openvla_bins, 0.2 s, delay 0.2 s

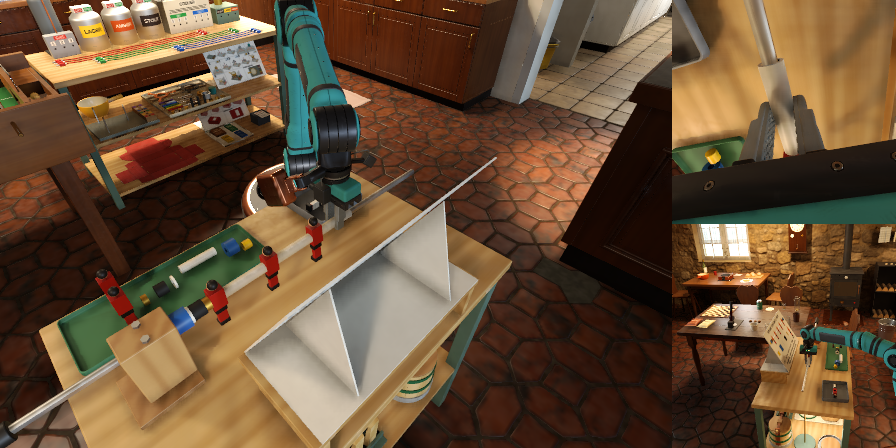R -3 -8 828, 0 75 67, 70 48 -53, 19. Base. Camera 672, 0 -75 -66

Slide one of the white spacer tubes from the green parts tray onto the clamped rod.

128 128 128 129 128 128 103 128 128 128
